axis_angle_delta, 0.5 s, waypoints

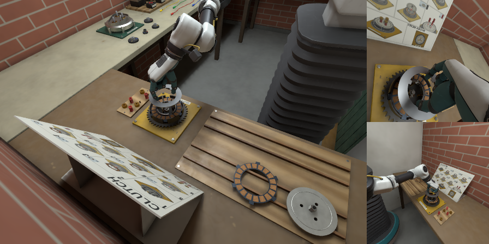R 412 -570 111, -1 0 -100, 68 -73 -1, 28, tips 16 14 126, 21 78 126, 6 35 76, -9 33 67, -20 32 66. Base. Camera 868 -309 558, -59 -26 -76, -33 94 -6

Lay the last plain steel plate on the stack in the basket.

position: 0.1 -0.3 -2.6; rotation: 0.40 -0.81 0.43 2.3; gripper: 5.9; thumb: -0.2 -2.1 -0.2; index: 0.1 1.9 -0.1; ring: 0.0 0.0 0.1; little: 0.1 0.0 -0.1
base: 0.0 0.0 0.0
